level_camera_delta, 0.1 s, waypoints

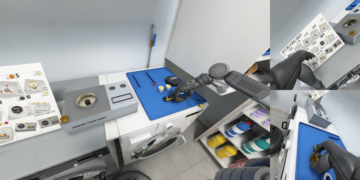R 292 395 370, 0 100 0, -98 0 20, 19, tips 15 30 124, 24 63 126, 6 63 124, -10 41 58, -21 41 53. L -489 239 24, 0 100 0, 25 0 -97, 96, tips 15 12 123, 21 -106 124, 4 -106 125, -13 -107 122, -28 -104 102. Base. Head -20 35. Camera 444, 3 67 74, 100 -5 0

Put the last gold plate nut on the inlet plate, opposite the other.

R348462512500465501485t501508498i498494498m500497499r500501498l500501499 L499500500500499500500 B500500500 E503500
